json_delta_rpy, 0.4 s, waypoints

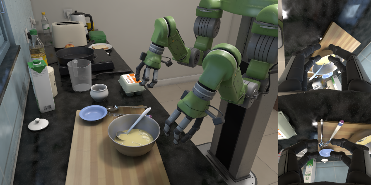R 541 37 141, 36 0 -93, 7 100 2, 28, tips 18 -22 131, 18 22 130, -18 22 130, -18 -22 131. L 558 378 134, 36 -10 -93, 89 33 31, 20, tips 18 18 147, 18 -18 147, -18 -18 147, -18 18 147. Camera 847 829 566, -30 -82 -48, -94 34 1

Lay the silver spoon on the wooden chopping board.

{"right": {"position": {"x": -10.4, "y": 103.9, "z": 6.8}, "rotation": {"roll": -9.4, "pitch": 6.7, "yaw": 19.4}, "grip": 0.23, "thumb": {"thumb_x": 0.0, "thumb_y": -0.4, "thumb_z": 0.0}, "index": {"index_x": 0.0, "index_y": 0.2, "index_z": -0.1}, "middle": {"middle_x": 0.0, "middle_y": 0.5, "middle_z": -0.1}, "ring": {"ring_x": 0.0, "ring_y": -0.5, "ring_z": -0.1}}, "left": {"position": {"x": 0.3, "y": 0.4, "z": 0.0}, "thumb": {"thumb_x": 0.0, "thumb_y": 0.1, "thumb_z": 0.0}, "index": {"index_x": 0.0, "index_y": -0.1, "index_z": 0.0}, "middle": {"middle_x": 0.0, "middle_y": -0.1, "middle_z": 0.0}, "ring": {"ring_x": 0.0, "ring_y": -0.4, "ring_z": -0.1}}}
